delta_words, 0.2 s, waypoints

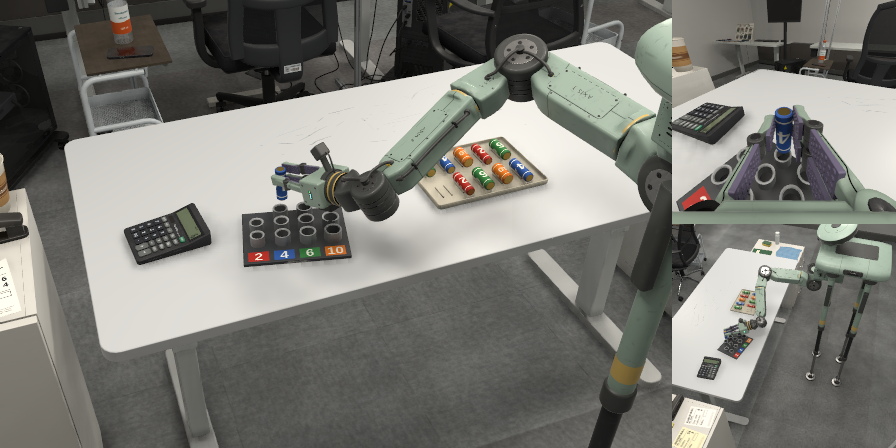R -109 842 1259, -69 28 67, 70 0 72, 21. Base. Camera 956, -1 61 80, 100 1 0

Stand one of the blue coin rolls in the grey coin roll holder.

R left 5 down 4 away 3 tipaway 0 close 9 B500500500
